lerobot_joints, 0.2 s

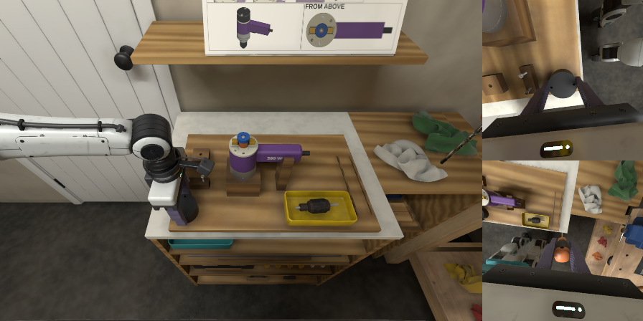R joints 128 64 -97 96 110 -115 -145, 403 -373 391, 0 0 -100, 0 -100 0, 32. L joints 83 38 -105 110 77 -74 -16, 398 148 42, 0 0 -100, -100 0 0, 67. Torso joints 401. Base. Head 0 52. Camera 145 0 563, 62 0 -79, 0 -100 0
{"right_j1.pos": 127.9, "right_j2.pos": 64.3, "right_j3.pos": -97.1, "right_j4.pos": 95.9, "right_j5.pos": 110.0, "right_j6.pos": -114.9, "right_j7.pos": -145.0, "right_grip.pos": 25, "left_j1.pos": 82.9, "left_j2.pos": 38.5, "left_j3.pos": -105.1, "left_j4.pos": 110.5, "left_j5.pos": 77.5, "left_j6.pos": -73.9, "left_j7.pos": -15.6, "left_grip.pos": 53, "t1.pos": 400.8, "forward.pos": 0.0, "left.pos": 0.0, "turn_left.pos": 0.0, "pan.pos": 0.1, "tilt.pos": 52.0}

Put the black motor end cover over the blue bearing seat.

{"right_j1.pos": 127.9, "right_j2.pos": 64.4, "right_j3.pos": -97.1, "right_j4.pos": 95.9, "right_j5.pos": 110.0, "right_j6.pos": -114.9, "right_j7.pos": -145.0, "right_grip.pos": 0, "left_j1.pos": 83.7, "left_j2.pos": 38.7, "left_j3.pos": -104.5, "left_j4.pos": 111.1, "left_j5.pos": 78.3, "left_j6.pos": -74.7, "left_j7.pos": -15.6, "left_grip.pos": 45, "t1.pos": 400.9, "forward.pos": 0.0, "left.pos": 0.1, "turn_left.pos": 0.0, "pan.pos": 0.1, "tilt.pos": 51.9}
